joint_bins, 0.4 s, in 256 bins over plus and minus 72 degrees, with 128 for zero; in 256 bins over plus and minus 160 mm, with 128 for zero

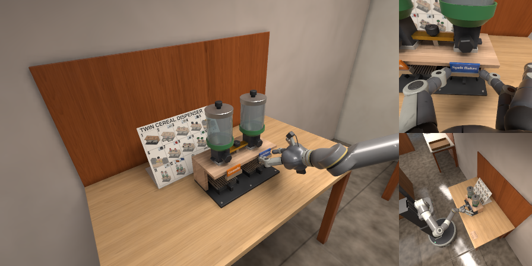R joints 83 110 53 119 -5 -53 16, 646 -94 141, 90 0 -43, 0 -100 0, 64, tips 0 -45 176, 30 124 157, 0 43 178, -30 124 157. Torso joints 919. Base. Camera 174 524 678, 76 -45 -48, -54 -84 -8

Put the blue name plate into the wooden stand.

139 123 122 144 127 123 128 107 128 128 128 128 128 128 128 128 128 128 128 128 128 128 128 128
